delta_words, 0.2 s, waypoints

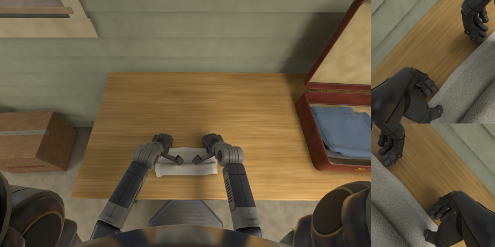R 100 744 288, 1 100 -2, -26 2 97, 28, tips 15 25 124, 21 69 125, 4 68 125, -12 69 122, -28 71 109. L -83 745 288, 0 100 -1, -25 -1 -97, 28, tips 15 -26 124, 21 -68 125, 4 -69 125, -13 -69 122, -28 -71 109. Base. Head 1 60. Camera 1561, 0 87 50, 100 0 0

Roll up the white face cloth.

R down 1 tipaway 0 open 1t500500500i500500499m500500500r500501500l500500500 L down 4 open 1t500500500i500499501m500500501r500499500l500499500 B500500500 E500499
